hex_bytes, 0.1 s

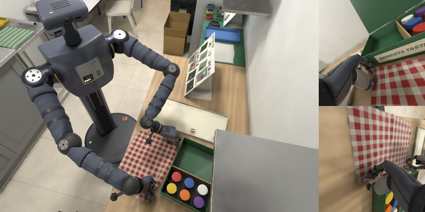R -40 976 178, 51 76 -40, -11 52 85, 18, tips 15 31 124, 24 63 126, 6 64 125, -10 40 64, -21 39 58. L 80 980 453, 25 96 -11, -96 26 8, 19, tips 15 -30 124, 24 -65 126, 7 -64 125, -10 -41 62, -21 -40 57. Base. Camera 1002, 0 81 59, 100 0 0

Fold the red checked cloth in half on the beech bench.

8077ED804800800800BFC80680E7FA8008008008008008008008008008008008007F27F0801800800800C208008008008008008008008008008008008007FE80380F800800800
